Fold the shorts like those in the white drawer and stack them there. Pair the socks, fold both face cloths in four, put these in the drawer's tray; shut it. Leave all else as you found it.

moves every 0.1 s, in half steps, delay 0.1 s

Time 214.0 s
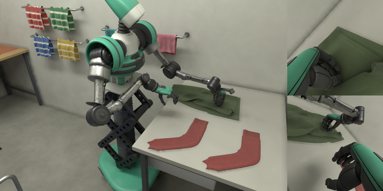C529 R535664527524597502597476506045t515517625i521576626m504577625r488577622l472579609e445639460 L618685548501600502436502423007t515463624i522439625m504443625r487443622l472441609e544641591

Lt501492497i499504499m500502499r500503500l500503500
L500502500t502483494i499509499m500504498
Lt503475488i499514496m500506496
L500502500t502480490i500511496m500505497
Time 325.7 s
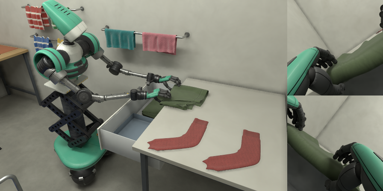C529 R535686573578562493561421495056t516514624i521584625m504587625r487587622l473590609e399668560 L555686614570562464445579528053t515484624i521416626m504415625r488413621l473411609e436672680

Rt500499500i500499500m500497500r500497500l499499500 Lt500502500i500502500m500503500r500503500l499500500
R500498500l500499500 L500498500m500503500
Rt500505500i500495500m500495500r500495500l500495500e503496488 Lt500496500i500505501m500505500r500505500l500504500
R500496500t500505500i500497500m500499500r500496500 L500496500t500489500i500506500m500502500r500506500l500508500
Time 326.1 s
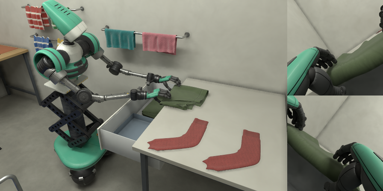C529 R535686573578562493562421495060t515509624i521585625m504585625r487585622l472588609e399668560 L555686613570562464445579528060t515491624i521415625m504416625r488415621l472411609e436672680

Rt501520498i500490500m500495500 Lt500499500i500502500m500502500r500502500l500501500
Rt500504500i500498500m500499500r500497500l500498500 L500498500502500498500t500491499i500505499m500504499r500504500l500503500
Rt500496500i500501500m500498500r500499500l500500499 Lt500502500i500499500m500501500r500499500l500500499
Rt499496501i499500500r500497500l500497500e501496494 L500500500500500500500t500501500i500501500r500504500l500504500
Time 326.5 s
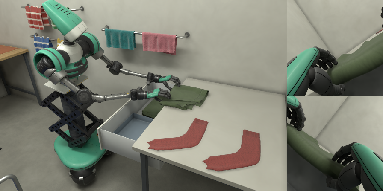C529 R535685573578562493562421495044t516520624i521578625m504581625r487580622l472582609e400668558 L555686613571561464446579528047t515483624i521422625m504420625r488420621l473417610e436672680

R500498500t500506500i500495500m500498500r500493500l500493500 Lt500488499i500507500m500504500r500506500l500507500
Rt501517498i500490499m500496499 Lt502475495i500514498m500508499
Rt500498500i501500500m500498500r500501500l500501500 L500498500t502472493i500515497m500509498r500505500
R500498500t500495500i500501500m500498500r500501500l500501500 Lt501483495i500510498m500507499r500505500l500504500
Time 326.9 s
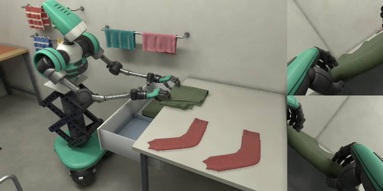C529 R535685573578562493562421495038t515523624i521574625m504579625r487575622l472576609e400667557 L556686614570561464445579528032t516473623i521428625m504424625r488425621l473424609e436671680

Rt499498500i500500501m500500501r500498500l500498500e503494490 Lt500498500i500503500m500502500r500502500l500502500
R500496500500498498500t500508499i500495500m500499500r500494500l500495500 L500498500t499512503i500496501m500498501r500499500l500499500
Rt501514498i500493499m500498500l500496500 Lt498519504i500492501m500496501r500496500l500496500
Rt501512498i500494499m500497499 L500498500t498518503
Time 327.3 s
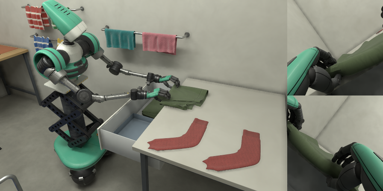C529 R535685573579561493561421495037t515523624i521573626m504577625r487573622l472575609e400667556 L556686613570561464445579528019t517465621i521432624m504429624r488428621l473426609e436671680

Rt500506499i500497499r500498500l500498500 Lt499512502i500496501
R500500500t499500500i500499500r500498500l500497500 Lt500504500
Rt499498501r500498500
Rt500497501 Lt500499500
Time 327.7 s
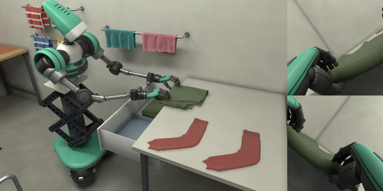C529 R535685573579561494561421495025t516532623i521569625m504575624r487570622l472572609e400667556 L556686613570561464445579528042t515482625i521425625m504426625r488425621l473423609e436671680

Rt500498501i500500501m500500501r500499500 Lt500497500i500503500m500502500r500503500l500502500
Rt500497501i500501501m500499501e503496494 Lt501490499i500506499r500506500l500506500
R500498500t500495500i500502500m500498500r500502500l500502500 L500498500t500498500i500502500r500502500l500501500
Rt500494500i500502500r500504500l500504500 Lt500494499i500504499m500502500r500504500l500504500
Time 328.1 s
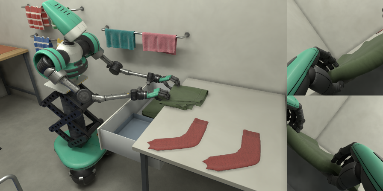C529 R535685573579561494561421495030t515527624i521570626m504574625r487569622l472571609e401666555 L556686613570561464445579528033t515476624i521429625m504427625r488429621l473427609e436671680

R500498500m500498500 Lt501488497i500507498m500504499r500505500l500505500
Lt501486497i500508498
Lt500493499i500504500r500504500l500504500
Rt500502500i500497500m500498500r500497500l500497500 Lt500496500i500503500m500502500r500503500l500503500
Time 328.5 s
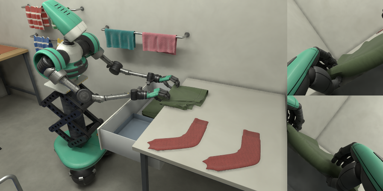C529 R535685573579561494561421495035t515522624i521571626m504572625r487573622l472574609e401666555 L556685613570561464445579528019t516467622i521435624m504431624r488433622l473431609e436671680

Rt500507499i500495499r500493500l500493500e503496494 L500498500t500493498i500506499m500504500r500503500l500503500
R500498500t502522495i499487497m500494499 Lt500495499i500505499m500503500r500503500l500503500
Rt503534487i499482494m500490497r500495499 Lt500499500i500503500r500503500l500503500
Rt503526490r500497499l501497500 L500498500t500502501r500503500
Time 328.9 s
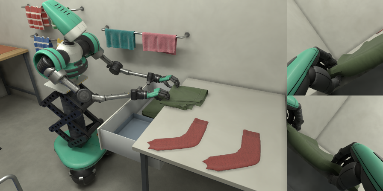C529 R535684573579561494561421495016t516535622i521563624m504568625r487566622l472568609e401665554 L556685613570561464445579528015t516465622i521437624m504434624r487436622l473435609e437671680

Rt501513495i500489497r500496500l500496500 Lt500500501l499502500
Rt501507498i500491498m500496499r500496500l500496500e503496492 Lt500497499i500503499m500502500r500502500
R500500500t501512496i500488497m501494499r500496500l500497500 L500498500t500492498i500505499m500503500r500502500
Rt502521490i499483494m501492498r500496500l500497500 Lt501481493i499511497m500506499l500501500
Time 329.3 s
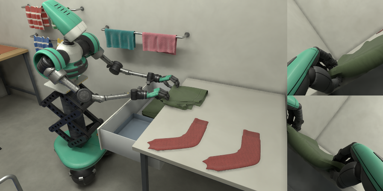C529 R535684573579561494561421495007t516541620i521562624m504564624r487563622l472564609e401665553 L556685613570561464445579528015t516467623i521438624m504435624r487438622l472437610e437671680

Rt502520491 L502498500t503473488i499516495m500508498r500502499
Rt501515493i499485495m500493498r500496500l500497500 Lt502477490i499514495r500503499l500502500
R502500500t503526486i500479492m500490496 Lt504470484i499520492m501509497l500502500
Rt504529484i500477491m500489496 L500498500t504468482i499521491m501509496r500503500l500503500
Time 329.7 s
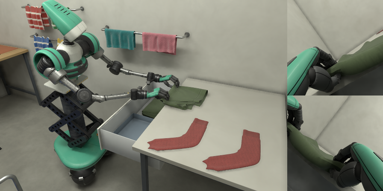C529 R535684573579561494561421495005t517542620i521562625m504563624r487561623l472560609e402665553 L556685613570561464446579528006t516460622i520439624m504440624r487441621l472439609e437671680

R500500500t504530483i499476491m500488496r501496499 Lt504467481i500523491m501510496r500503500l500503500
R500500500t503530482i497475490l500498500 Li501524490m500510496r500503500
Rt503531482m501487495r500495499 L502500502t504467480i499525490m500511496r500503500l500502500
Rt503532481i497474489m501487494r500495499l500497500 Lt504466480m500511496r500503500l500502500
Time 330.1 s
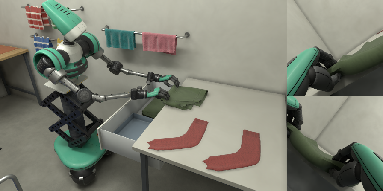C529 R535684573579561494561421495004t517543621i521562625m503562625r487560623l472559609e402665553 L556684613570561464446579528004t517459622i521439625m504441624r487442622l472442609e437671680

Rr500495499 Lr500503499
Rm501486494 Lm501512495r500504499l500502500
Ri499473488r501491496 L500500498t502463478i493524489
R502500498t504533480
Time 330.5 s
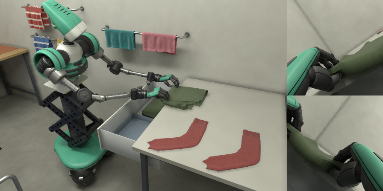C529 R535683573579561494561421495004t517543621i521562626m504561625r487558623l472557609e402665553 L556684614570561464445579528004t520461622i527441625m505442624r487445622l472444610e437670680

Rt504533480i498472488l500499500 Li494526489
R500502500i496473488 Li499528488l500501500
Lm500512495r501502500
Rt503534480i497472488 Lt502464478i497528487l500501500
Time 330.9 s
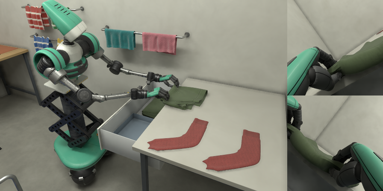C529 R536683573579561494561421495004t518542621i522562626m505561625r487556622l472556609e402665553 L556684614570561464446579528003t520459622i522439626m505442624r487446622l472445610e437670680

Rm500486494 Lt502463478l500501500
Lm500512494r500502499
Rt503535479l501499500 Li497529487
Ri497471487
Rm501485494 Lm500513494l500501500
Rl500499500 Lr500502500
hold
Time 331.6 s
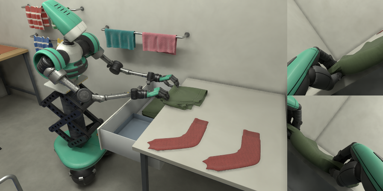C529 R536683573579561494561421495004t517542622i520562626m504560626r487556622l473555609e402665553 L556684613570561464446579528003t519459623i521439626m504442625r487447622l472446610e437670680

Rl500499500 Lt503462477
Rt504536478 Lr501502499
Le495506490
Rm501485493 Li498530486
Lr500502499e495508488
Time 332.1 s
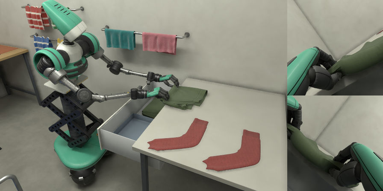C529 R536683573579561494561421496004t517542622i519562626m504560626r487556622l473554609e402665553 L556684613570561464446579528003t519459623i521439627m503443625r487447622l473447610e437671679

hold
Le495506488
hold
L500502498e495506488
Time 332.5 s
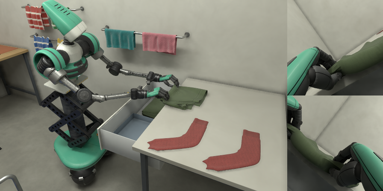C529 R536683573579561494561421496004t517542622i519562627m505560626r487555621l473554609e402665553 L556684614571561464446579528003t519459623i521439627m503443625r487447622l473447610e436672678

Le495508486
hold
L502500500e495506486
Le492508483
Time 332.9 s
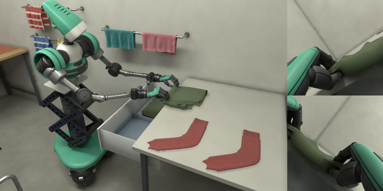C529 R536683573579561494561421496004t517542622i519562627m505560626r487555621l473554609e402665553 L556684614571561464446579528003t519459623i521439627m503443625r487448622l473447610e435673675

L500500498e492508481
Le492508479
Le489508471
L502500500e489510467
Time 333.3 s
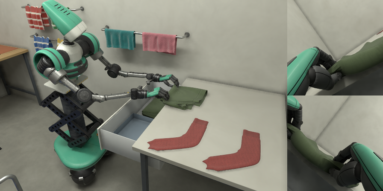C529 R536683573579561494561421496004t517542622i519562627m505560626r487555621l473554609e402665553 L556684614571561464445579528003t519459623i521439627m503443625r487448622l473447610e433675671

Le492506475
Le497504488
L500500500500500500500e500500496
Le500500498
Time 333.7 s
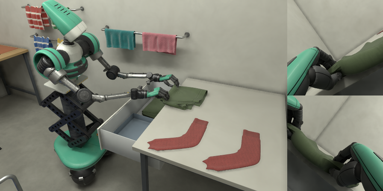C529 R536683573579561494561421496004t517542622i519562627m505560626r487555621l473554609e402665553 L556684614571561465445579528003t519459623i521439627m503443625r487448622l473447610e432676668

hold
hold
hold
R503500506502502502500e506494497 L503498506500500502500
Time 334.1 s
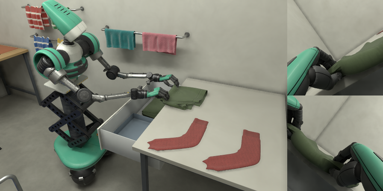C529 R536683573579561494561421496004t517542622i519562627m505560626r487555621l473554609e402665553 L556684614571561464445579528003t519459623i521439627m503443625r487448622l473447610e432676668

R505496514502502504500e510488497 L505494514502500504500
R506494522503502506500e514484499 L506490524502500504500
R504490528503500508500e516482501 L505490530503500506500e501498512
R503490532503500508500i500470486r501495498e516480501 L501490532503500506500
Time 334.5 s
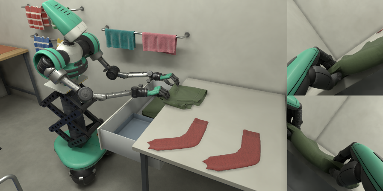C529 R536682577577564494564423493003t517542622i519561626m505559626r487554621l473554609e404662552 L557683618568564465443577529003t519459623i521439627m503443625r487448622l473447610e432676669

R501490530504502506500e516480501 L499492530503500508500l500501500
R498494528505502508500e514484501 L498496528505500510500m502513494
R496496528505500512500t504536478e512486501 L496496528505500510500
R494498529507500511500l500499500e512484499 L494500529505498512500
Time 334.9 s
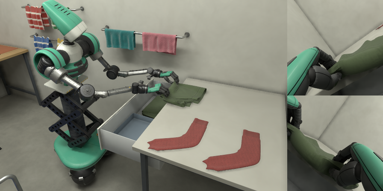C529 R536682583573568495567427491004t517542622i521561627m505559626r487554621l473554609e407659552 L557682623565569467439573531003t519459623i521439626m504443625r487448622l473448610e431676670

R492500529507500511500e512480497 L492502529507498513500
R490502527505500514500e512480495 L488504527507500513500r500502500
R486506527505500514500t504537478e510482495 L486506527507500511500
R488506523505500510500e506490496 L488508523505500510500
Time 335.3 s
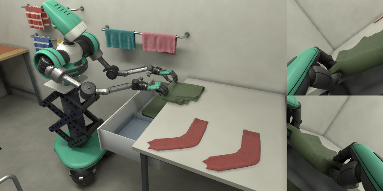C529 R534683590566575499575435487004t517541622i521561626m505559626r487554621l473553609e410654552 L554683630558576471432565535003t519459623i521439626m505443625r487448622l473448610e430677671

R491504515505500508500 L491506517505500508500
R495504508 L495502508503500506500
L498498502
hold
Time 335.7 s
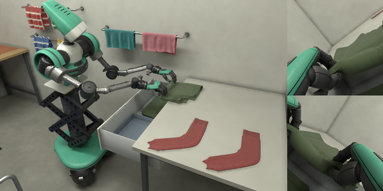C529 R532684592563578501577438486004t517541622i521561626m505559626r487554621l473553609e410654551 L553684632555579472430561536003t519459623i521440626m505444625r487449622l473448610e430677672

hold
hold
hold
R498498500
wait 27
R496504502502500504500 L494504504502500504500
R493508507505500510500 L491508509505500508500
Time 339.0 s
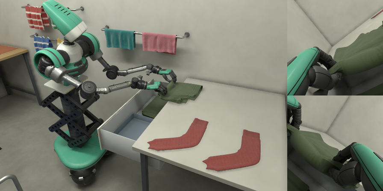C529 R532684592563578501577438486004t517541622i521561626m505559626r487554621l473553609e410654551 L553684632554579472429561536003t519459623i521440626m505444625r487449622l473448610e430677672

R487512509507500513500 L487512511507500513500
R485514511507500515500 L485516511507500515500
R483518511508500517500 L485520511510498517500
R483518511510500517500 L485522511510498517500
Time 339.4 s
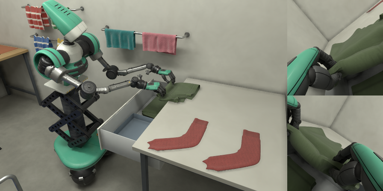C529 R529687594555584505583447483004t517541623i521561626m505559626r487554621l473553609e410654551 L550688635547585476424552539003t519460623i521440626m505444625r487449622l473448610e430677673

R483520510510500517500t504538477 L485520509510500517500t503461476
R485522507508500517500 L483520510510500517500
R485522507508500517500 L485520509508500517500
R485522507507500515500 L485522507508500517500
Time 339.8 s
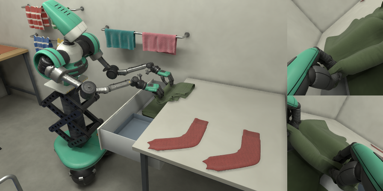C529 R525692597544589511589459481004t517541623i521560626m505559626r487554621l473553609e410654551 L546693637535592483418540542003t519460623i521440626m505444625r487449622l473448610e430677673

R485522507507500515500e502494500 L487524507507500515500
R487524507507500515500e506488497 L487524507507500515500
R487524507507500515500e508484497 L487524507507500515500
R485524507507500515500e506490499 L487524507509500515500
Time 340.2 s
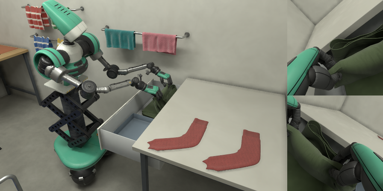C529 R521699599532593517593472478004t517540623i521560626m505558626r487554621l473553609e411653551 L542700639523597488414526544003t519460623i521440626m505444625r487449622l473448610e431676674

R487522507507500515500e506488497 L487522509509500513500
R485524507507500513500e506488497 L483522510507500513500
R483522508507500511500e502496498 L483522510505500512500
R483520508505500510500e498502500 L485522507505500510500
